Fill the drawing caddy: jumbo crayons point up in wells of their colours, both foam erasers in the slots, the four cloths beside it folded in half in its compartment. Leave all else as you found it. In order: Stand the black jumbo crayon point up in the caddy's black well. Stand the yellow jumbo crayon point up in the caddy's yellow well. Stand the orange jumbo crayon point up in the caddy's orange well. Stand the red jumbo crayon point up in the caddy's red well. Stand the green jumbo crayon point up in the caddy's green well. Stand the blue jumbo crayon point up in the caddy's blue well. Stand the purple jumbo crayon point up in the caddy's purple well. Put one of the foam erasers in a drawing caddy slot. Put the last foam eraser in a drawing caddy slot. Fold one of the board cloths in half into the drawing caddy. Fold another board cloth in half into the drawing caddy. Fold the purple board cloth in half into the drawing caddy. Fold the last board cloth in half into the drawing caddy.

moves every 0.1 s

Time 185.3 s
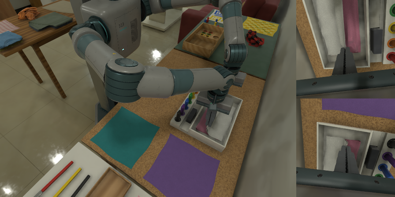C549 R570665351512599493417514555002e484575331 L596666390512599493417513554002e586565473

R487515510498500498500 L488513509498500498500
R488513509 L489513508
R490512507499500498500 L490512507499500499500
R492511506499500499500 L491511506499500499500
R493510505499500499500 L494510505499500498500
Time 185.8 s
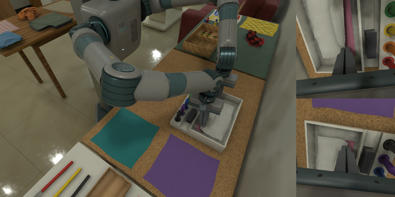C549 R566671354514599491418516554002e482577329 L592671392514599491417516554002e586564474

R495508504499500499500 L495508504
R497505503 L497505503
hold
R499500501
hold
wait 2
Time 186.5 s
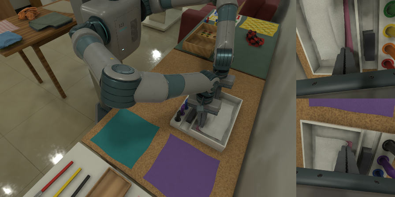C549 R565673355515598491418517554002e481578328 L591673393515598491418517554002e586564473

R498499502500500500514 L498499503500500500514
R497498502500500500513 L496498504500500500513
R497497502 L496497504
R498496502 L497496502
R498494502 L498494502
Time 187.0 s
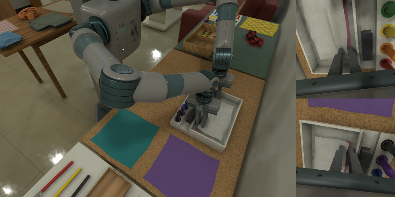C549 R564673355515598491418517554015e481578328 L590673394515599491418517554015e586564474

R498491502 L498491502
R497487502 L497487502
R497483503e499489502 L496483503
R496479504 L495479504
R495475504 L495475504
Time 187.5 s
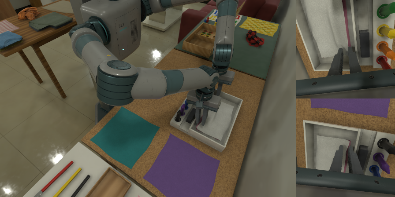C549 R563667356515598491418517554015e480574328 L589667394515598491418517554015e585560475

R495466504502500504500 L496466504502500504500
R496458503505500508500 L496458504505500508500
R497451504507500511500 L496452504507500511500
R496452504508500512500 L496452503508500512500
R497465504 L496465502
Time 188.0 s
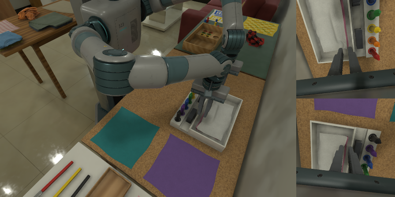C549 R561651357504600497417505555015e480567330 L588650395504600497416505555015e585556478

R498481503503500505500 L497481502503501505500
hold
R499498501
hold
hold
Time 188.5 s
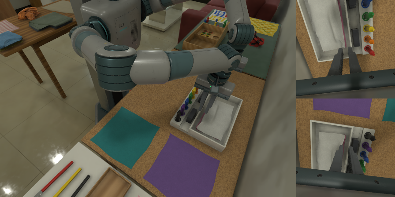C549 R561646358500600500416500555015e481566332 L587646396500600500417500555015e585555478

B500496500
B500485500
B501469501
B501456501
B501448500
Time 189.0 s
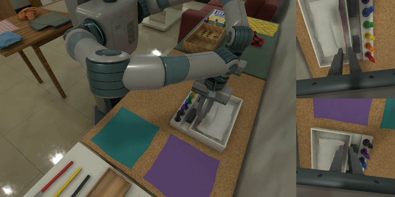C549 R556646349500600499416500555015e475566322 L582646387500600500417500555015e578555468

B500446500
B500451500
B501463500
B501478500
hold
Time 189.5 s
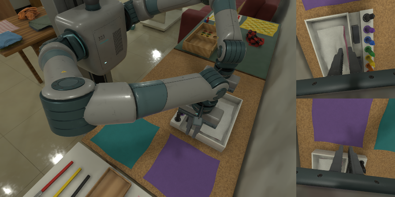C549 R542646328500600500416500555015e463566303 L569646366500600501417500555015e566555450

hold
hold
hold
hold
hold
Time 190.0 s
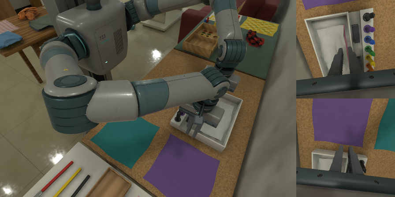C549 R543646329500600500416500555015e463566303 L569646367500600500417500555015e566555449

hold
hold
hold
hold
hold
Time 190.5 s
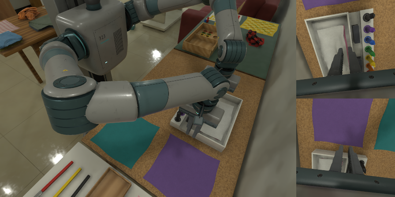C549 R543646329500600500416500555015e463566303 L569646367500600500417500555015e566555449

R495499492500500500504 L495499492500500500504
R490499481500500500513 L490499482500500500513
R484499467 L484499468
R480500457500500500509 L479500459500500500509
R477500451 L477500453
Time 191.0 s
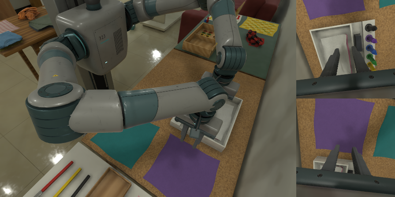C549 R538646317500600500416500555037e457567299 L564646356499600500417499555037e562557441

R476502450500500500508 L476502452499500499508
R476506451e474509487 L476506453
R477512453e478510489 L477513454
R480521456 L479522458499499500500
R482529460 L481529462
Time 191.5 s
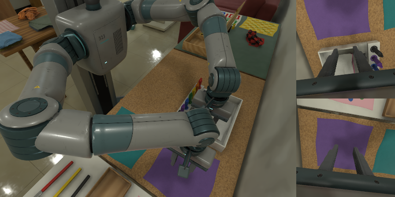C549 R529651296500600501416500555045e445571293 L555651336500600500416500555045e551565421

R484534466 L484534468
R486533473 L487534474
R489528479 L490529481
R492521485 L492521487
R495512492 L495512493
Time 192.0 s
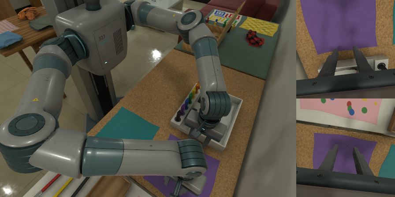C549 R524664286500600501416499555045e440579290 L550664325500600500416500555045e543578410

hold
L499501500
R500499501
hold
hold
R500511501500500500503 L500511501500500500503
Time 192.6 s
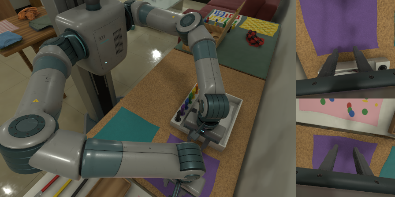C549 R524665285500600500416500555045e440580290 L550665325500600500416500555045e542579409

R500523501 L499523501
R500530501 L499531501
R500529501 L500530501
R499522501 L500522502
R499516502 L500516502
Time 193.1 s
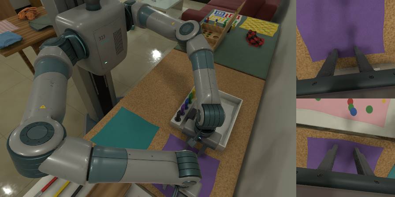C549 R524677285500600500416499555048e442586289 L550677325500600500416500555048e542586407

R499510502 L499509502
R499507502 L499507502
hold
hold
hold
R500501501500500500495 L500501502500500500495
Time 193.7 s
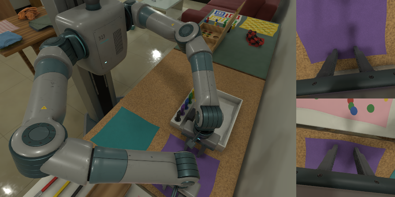C549 R524679285500600500416500555048e442587289 L550679325500600500416500554048e542588407

hold
hold
hold
R499501501500500500495 L500501501500500500495
Re503499501
